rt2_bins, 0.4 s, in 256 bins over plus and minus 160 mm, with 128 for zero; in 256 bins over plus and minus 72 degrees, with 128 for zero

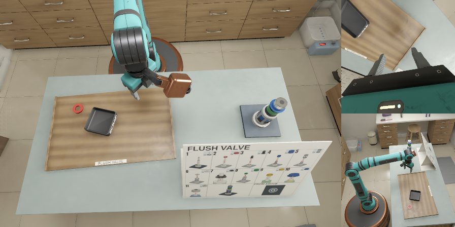R 532 -250 1081, -1 -1 -100, -21 98 0, 70. Base. Camera 868 -363 1688, -31 20 -93, 60 80 -3

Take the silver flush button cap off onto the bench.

0 188 190 143 128 128 143 93 128 128 128
